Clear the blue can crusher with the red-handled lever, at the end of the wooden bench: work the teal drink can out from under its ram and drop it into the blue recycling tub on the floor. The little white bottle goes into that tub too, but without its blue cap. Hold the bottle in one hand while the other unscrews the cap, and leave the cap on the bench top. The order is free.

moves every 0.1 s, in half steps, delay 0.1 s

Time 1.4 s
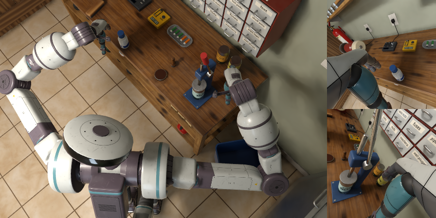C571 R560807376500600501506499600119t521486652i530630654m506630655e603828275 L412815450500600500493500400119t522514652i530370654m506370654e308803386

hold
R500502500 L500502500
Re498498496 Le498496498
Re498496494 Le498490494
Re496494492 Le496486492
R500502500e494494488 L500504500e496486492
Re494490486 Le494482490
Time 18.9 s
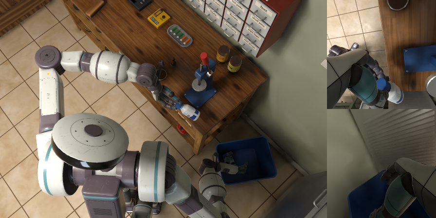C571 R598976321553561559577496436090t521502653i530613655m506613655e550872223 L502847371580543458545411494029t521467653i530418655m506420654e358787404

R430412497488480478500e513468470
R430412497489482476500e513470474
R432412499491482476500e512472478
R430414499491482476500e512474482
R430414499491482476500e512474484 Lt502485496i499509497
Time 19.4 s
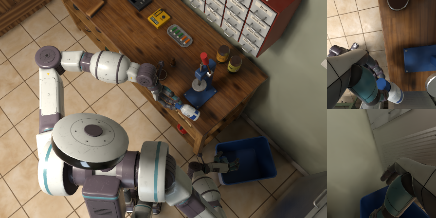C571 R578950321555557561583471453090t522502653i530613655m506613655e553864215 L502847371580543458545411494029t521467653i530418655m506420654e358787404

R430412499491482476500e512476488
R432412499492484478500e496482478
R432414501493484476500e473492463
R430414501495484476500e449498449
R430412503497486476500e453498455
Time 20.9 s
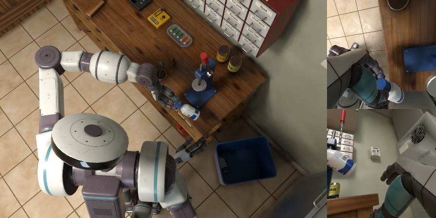C571 R524882333565519574551417476090t522502653i530613655m506613655e530868201 L502847371580543458545411494028t522467653i530417654m506420654e358787404

R435432551527500467500
R439436551527500467500e481560570
R445444545525498471500e489552568
R457456537520498476500e493540556
R469468525514498482500e495528540
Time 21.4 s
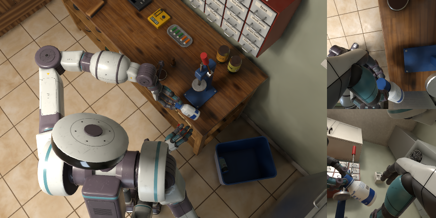C571 R510865344567487573528413459090t522502653i530613655m506613655e522884216 L502847372580543458545411494028t522467653i530417654m506420654e358787404

R484482514e502512522
hold
hold
hold
R514494520t500503500i500497500m500497500
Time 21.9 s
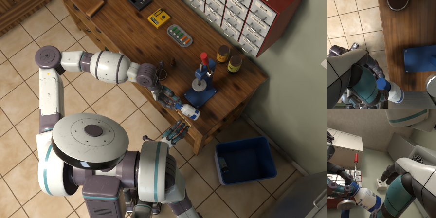C571 R506860348565478573522414454090t522502653i530613655m506613655e521888222 L502847371580543458545411494028t522467653i530417654m506420654e358787404

R527486541t500507500i500494500m500494500
R537480557t500510500i500491500m500491500
R543478563t500511500i500490500m500490500e519516550
R543478565t500504500i500497500m500498500e523516552
R539480559t500499500m500499500e519512548
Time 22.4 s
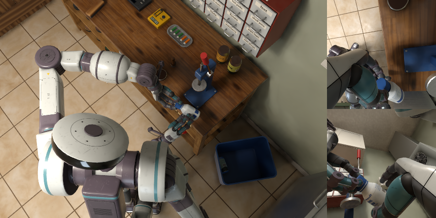C571 R515856360565477572522414454069t522513653i530603655m506603655e524891230 L502847371580543458545411494028t522467653i530417654m506420654e358787404

R529484547t499500500i500498500m500498500e513510536
R521486532t500502500i500498500m500499500e509506526
R512492516t500511499i500492499m500497499
Rt500502500i500499500m500498500
R500500500t500504500i500497500m500497500
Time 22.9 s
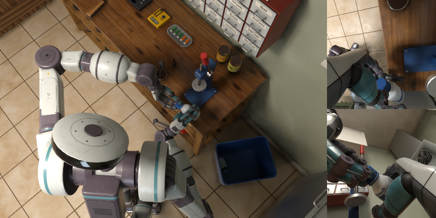C571 R521852369565478573522414454061t522518653i530598654m506601654e528893238 L502847371580543458545411494028t522467653i530417654m506420654e358787404

Rt500497500i500502500m500499500
Rt500501500i500498500m500499500 Lt501482496i499511498m500508497
Rt500504500i500495500m500496500 Lt501475493i499516496m500510496
Ri500495500m500495500 Lt502474492i499517495
Rt500504500i500495500m500495500 Lm501510496
Rt500504500i500495500m500495500
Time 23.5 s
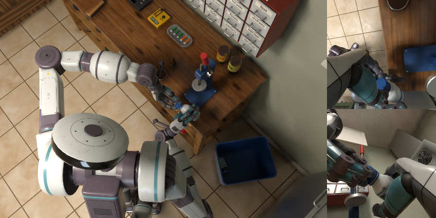C571 R521852369565478573522414454054t522521653i530595654m506596654e528893238 L502847371580543458545411494028t522467653i530418655m506420654e358787404

Rm500495500
Rt500503500i500496500m500495500
Rt500504500i500496500m500495500
Ri500496500m500495500
Rt500504500i500496500m500495500
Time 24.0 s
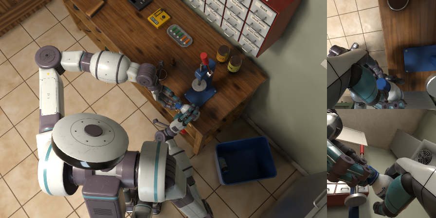C571 R521852369565478573522414454044t522525653i530589654m506589654e528893238 L502847371580543458545411494028t522467653i530418654m506420654e358787404

Rt500504500i500496500m500495500
Rt500504500i500496500m500495500
Rt499504500i500496500m500495500
Rt499504500i500496500m500495500
Rt500504500i500496500m500495500
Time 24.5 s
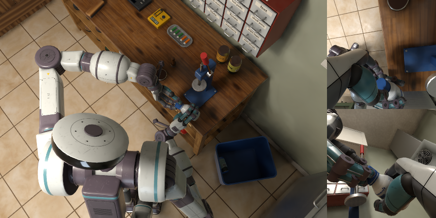C571 R521852369565478573522414454030t522531653i530582654m506581654e528893238 L502847371580543458545411494028t522467653i530418654m506420654e358787404

Rt500501500i500501500m500495500
Rt500499500i500501500m500495500
Rm500495500
Rm500495500
Rm500495500
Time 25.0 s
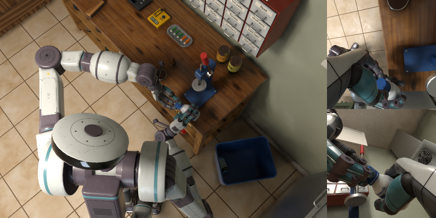C571 R521852369565478573522414454025t521532653i530581655m506573654e528893238 L502847371580543458545411494028t522467653i530418654m506420654e358787404

Rt500502500m499500500
Rt501516497i500491498m500497498
Rt503530491i500483494m500493495
Rt504537486i499478492m501488494
Rt504533488
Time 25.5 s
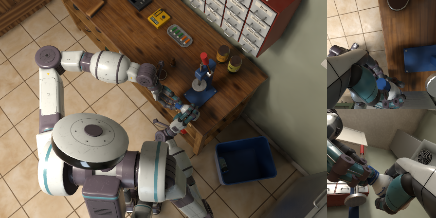C571 R521853369565478573522414454017t521537652i530578653m506570654e528893238 L502847371580543458545411494028t522467653i530418654m506420654e358787404

Rt504529489m501489495
Rt504528490
hold
hold
L500500500482490510500
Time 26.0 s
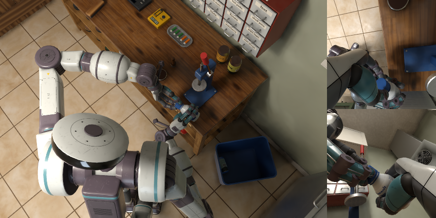C571 R521853369565478573522414454012t521539651i529576652m506568652e528893238 L502847371580543458545411494028t522467653i530418654m506420654e358787404

L500500500460478519500
L500500502437466531500t502473492i499517495m501511496
L500500502421458538500t506469490i499519494m501514495e524542503
L500498502411456542500t512466488i499520493m500516493
Rt503522492i500482494m500495498 L502496502409454542500t512464488i499521493m500517494
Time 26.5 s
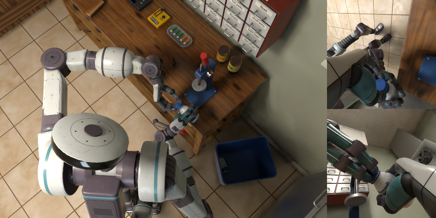C571 R521852369565478573522414455002t522546649i529575652m506564650e528893238 L502847371580543459559434547027t514467652i530420654m507418654e362793404

L504496504409454542500t516464487
L504494504409452542500t518464487i498519493e494566492
L504496506409450542500
L502498506411450542500
L500498506411450540500t503464487i499524492m501513495
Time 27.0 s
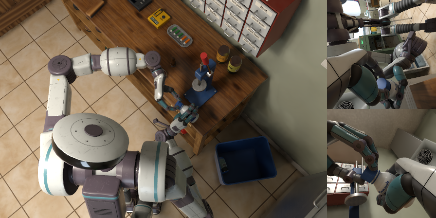C571 R521852370565479573523414455003t521545650i529573651m506563650e528893238 L502846371579544458540516590027t525466653i530418654m506421654e363808403

L500500506411450540500
Ri500484495m500498500 L500500506411450540500e439560469
L500500504413450542500t500464487
L500500504413450542500
L500502502413450542500
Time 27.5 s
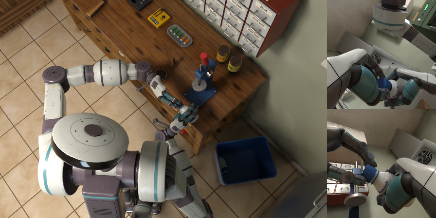C571 R521852370565478573522414454002t521545650i530574651m506562651e528893238 L502846372579544457489579561027t526467653i530418654m506422654e350823397

R496502498 L498500502413452540500
L498500502413450538500
L500500500415450538500
L500500500415450540500
L500500500419452538500t502464487m500514493
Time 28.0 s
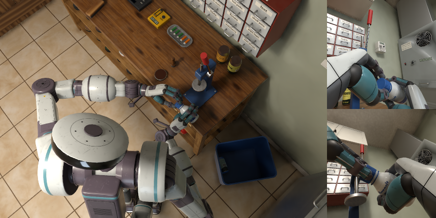C571 R521852370565478573522414454002t520545649i530573652m506563651e528893238 L502847372579543457442575469027t523466653i530418654m506420655e332834386

L500500500421454538500e494614428
L502500502423454536500
L504500504423454536500
L502500504423452538500t505465488m501516492e560572477
L504500504419450540500
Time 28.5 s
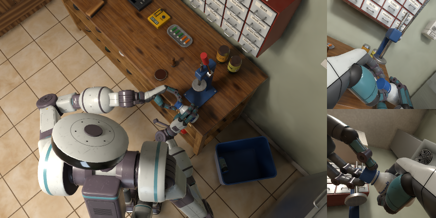C571 R521853370565478573522414454002t520545649i530573651m506563651e528893238 L501847371579542456446514417027t520466653i530418655m506419655e331856373

L504500504417450542500e591516526
L504500504417450544500
L504498504421454544500e601482548
L506500502425458542500
Rt506523492m501497498 L506498502447470531500
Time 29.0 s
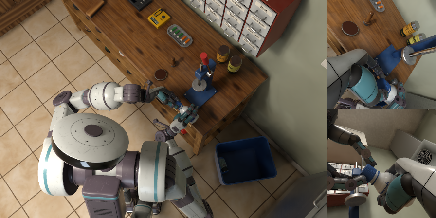C571 R521853369565478573522414454002t520545649i530573651m506563651e528893238 L501846372581541457498430429027t521467653i530419655m506420654e351859379

L506498502478486516500
hold
hold
hold
L502498504500500500500
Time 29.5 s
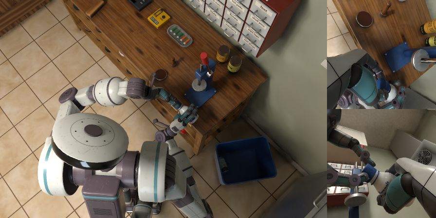C571 R521853369565478573522414454002t520545650i530573651m507562650e528893238 L501846371580542458512419442027t521467653i530419654m506421654e360858382

L498496506
L494494510t505466489i499521493m501513495
L490492510t504473492i498517495m501511496
L494494506t503474492i498515495
hold
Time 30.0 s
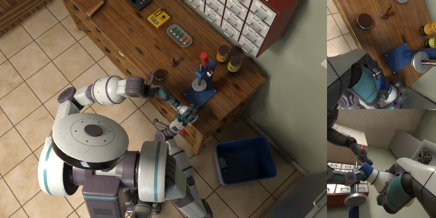C571 R521853369565478573522414454002t521545650i530573651m507562650e528893238 L499845373580542458513419442027t522467653i529418655m506421654e359857383

hold
Li500516495
R502502498 L498498502
R514508488500500500500t506523492m500499500 L484492510
R529516473500500502500 L472488523502500502500
R533518449500500508500 L465494545506500510500t502473492i500517495m501511495
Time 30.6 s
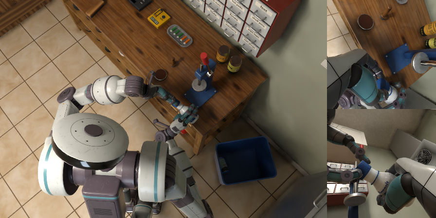C571 R522853368565478573522414454002t521545650i530573651m507562650e528893237 L498844374580542458512419442027t522467653i529418654m506420654e358856383

R534518427500502516500e511460432 L467502565510500518500t502474492i500516495e481448528
R534520411500504520500e506452418 L468512583513500526500
R536522403499504524500e502446410 L470518593517498530500t502472492i499517495
R538530401499504524500e500442410 L472522597517498532500t502469490i499519494m501512495
R542536405499506524500e502438418 L472522597517500534500t503465488i499522492m501513494
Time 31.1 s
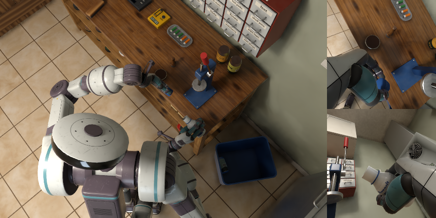C571 R531859349568488572534418454002t522545650i530573651m507563651e531881218 L489847392572559463526429435027t522467653i530418654m506421654e353844389

R546546415499506524500e476444417 L472522597517500534500t503464487i499523492m501514494
R550558423500506522500e454454421 L472522597517498534500
R553570435502508520500 L472522597517498532500
R555578449502508520500 L472522597517498532500
R559586465502508520500 L472524599517498534500e526446523
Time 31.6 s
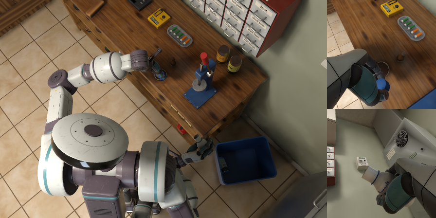C571 R543873327571501571548426453002t522545650i530573651m507563651e527867198 L481853419551582474544450426027t522467653i528419654m506421654e356829396

R559592473502508520500 L474524597517498534500e530444523
R556594483502508518500i499484494 L472522597517498534500
R554594489500508518500 L472524595517498534500
R554596493500508518500e496520516 L472522597517500532500
R552596495502506520500e500520520 L472526595517500532500
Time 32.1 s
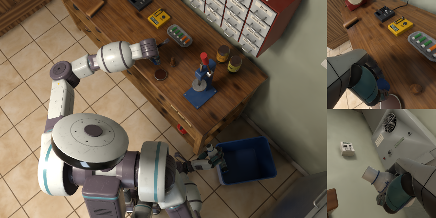C571 R557894321573510567556435449002t522545650i530572651m507563651e526867198 L473859443526596486556474421027t522467653i528419654m506421654e364817401

R552596499502506518500e497524524 L476532582515498528500
R554596499500508518500e495526524 L483540564514498522500
R554594499500508518500e495526526 L489546538510500514500
R552594501500506520500e497524526 L496550516
R552594503500506520500e497526530 L500548500
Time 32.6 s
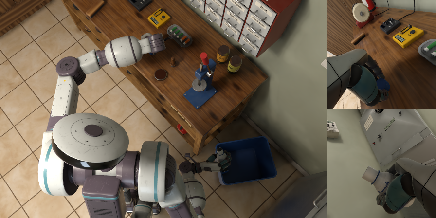C571 R573923320575520563562446444002t522545650i530572650m507563651e526873204 L466869465501600498560498420027t522467653i528419654m506421654e373813403

R552594503500506518500e499528534 L502544498t501469490i500518494m501511495
R552594503500506518500e499528536 L502526500t500474492i500515495m501510496
R552594503500506518500e499528538
R552594505500508520500e501528540 Lt501472491i500516495
R552594505500508520500e501528544 Lt502469490i500519494m501512495
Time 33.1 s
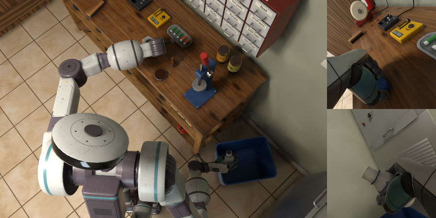C571 R586946321574529561567456440002t522545650i530572650m507563651e526881214 L466877465501600500560499420028t521467653i529418654m506420654e373816402

R552594507498508520500e501528546 Lt502465488i500521493m501513495
R552594507498508520500e503528550 Lt502464487i500522492m501514494
R552594507498508520500e505528554
R552592507500508520500e505526556
R550586507500508520500e505524556
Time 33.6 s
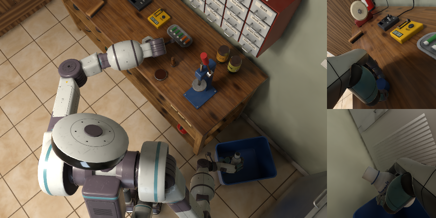C571 R600972322572541556569467435002t522545650i530572650m507563651e526889228 L466877465501600500560500420027t521467653i529419654m505420653e373816402

R546580505498508518500e507520554
R538566505498506516500
R528548505498506512500
R514524502498504508500
hold
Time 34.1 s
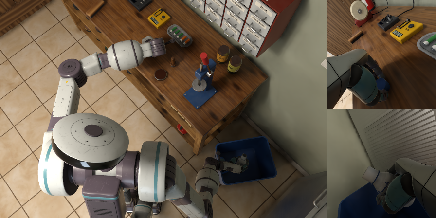C571 R613994323569551552568478431002t522545650i530572650m507563651e528894242 L466877465501600500560500420027t520467653i529419654m505420653e373816402

R500500498
R500500500
Rt503518494i499489497 Lt502472491i500517495m501510496
Rt501506498i500496499m500499500 Lt501490498i500506499m501504499
R500498500t500499500i501500500m500501500 Lt500501500i500499500m500499500
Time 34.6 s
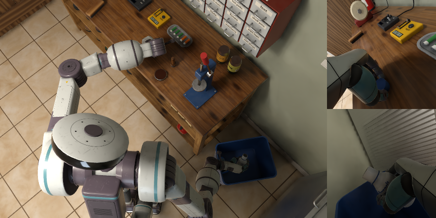C571 R613995323568552551568478430002t522545650i530572651m507563651e528894242 L466877465501600500560500420027t520467653i529419654m505420653e373817402

R500496500i500500499
Rm500501500 Li499499500
R500496500t501501500i499500500m500502500 Lt500500499m500499500
Rt501498500i500502501m500504500 Lt500502500i500497500m500497500
R500496500t501492501i500510502m500511501 Lt500507500i500492500m500492500
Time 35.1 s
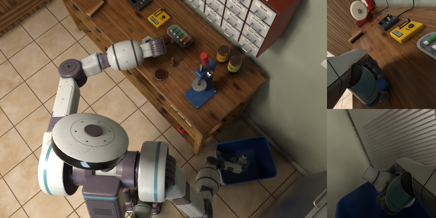C571 R613994323568552551568478430007t521541650i530574651m507565651e528894242 L466877465501600500560500420032t520470653i529416654m505418654e373817402

Rt500484502i500519503m500518503 Lt501510500i501487500m500487500
R502496500t500482503i500522503m500522503 L500492500t501510500i501487500m500487501
Rt500485502i500517502m499519502 L500484500t501509500i501489500m500489501
R500496500t500488501i500513501m499517501 L500478500500500502500t500509500i500491500m500491500
Rt500489500i500511500m499514500 L500480500i500495500
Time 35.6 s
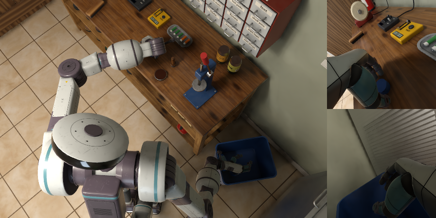C571 R613993323568552551568478430053t522521653i530599655m506591654e528894241 L466875465501600500560499420061t521482653i530400654m505402654e373816402

R500498500t500488500i500511500m500513500 L500478500i500498500e500480504
R500498500t500488500i500511500m500512500 L500474500
R500496500t500489500i500510500m500511500 L500468500i500501500
Rt500494500 L500468498
R500496500i499502500 L500466500
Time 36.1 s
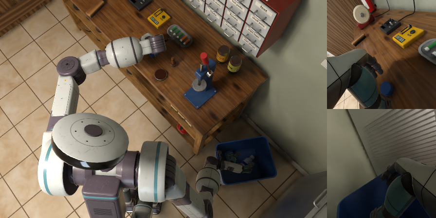C571 R613992323568552551568478430089t522504653i530616655m506611654e528894241 L466868465500600500560500420070t521487653i530397654m505397654e373812403

R500496500498500502500i499499500 L500466500
R498494500496502510500i500497500 L500466500
R496486500492504518500 L500468500
R494464498483506528500i500497500e517474458 L500468500e498478504
R492442496479508536500e527464449 L500468500e498476504
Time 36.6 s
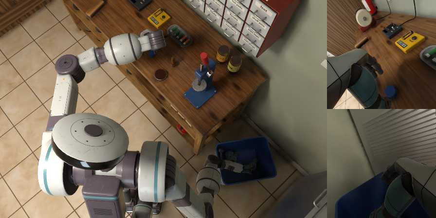C571 R613991323565558548569481430091t521503653i530615655m505613654e528892237 L466860465500600500560500420070t521488653i530397654m505397654e373808404

R490426500477510542500e533462453 L500468500e498474504
R488422500475510545500e519476466 L500476500e498472504
R490426502475510543500e492496484 L500480500e498468504
R490436500477508540500e476512501 L500482500e498470502
R494450502483506532500e456528517 L500482500e498478502
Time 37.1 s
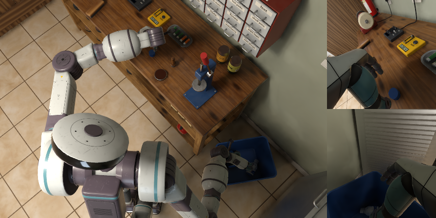C571 R608973322539588527568493427090t522503653i530613655m506613654e532886227 L466853465500600500560500420070t521488653i530397654m505397654e372801405

R496466502488506524500e439540527 L500482502
R496484498492504512500e454530523 L500490500
R498494500
hold
hold
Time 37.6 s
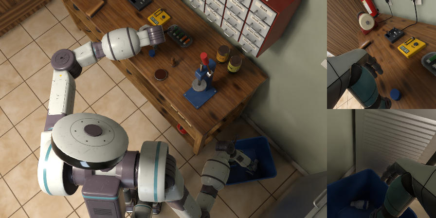C571 R607966321527594519566496425090t522503653i530613655m506613654e523892231 L466850465500600500560500420070t521488653i530397654m505397654e372798405

hold
hold
hold
hold
hold
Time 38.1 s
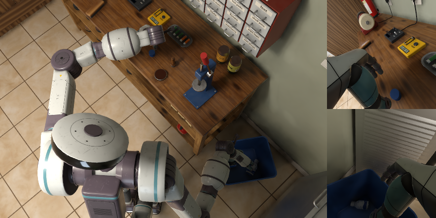C571 R607967321527594519566496425090t522503653i530613655m506613654e523892231 L466850465500600500560500420070t521488653i530397654m505397654e372798405

hold
hold
hold
hold
hold
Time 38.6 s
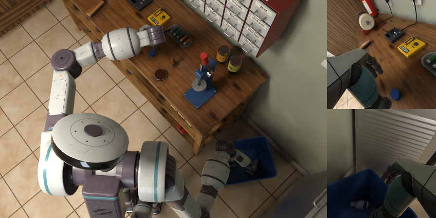C571 R607967321527594519566496425090t522503653i530613655m506613654e523892231 L466850465500600500560500420070t521488653i530397654m505397654e372798405

done
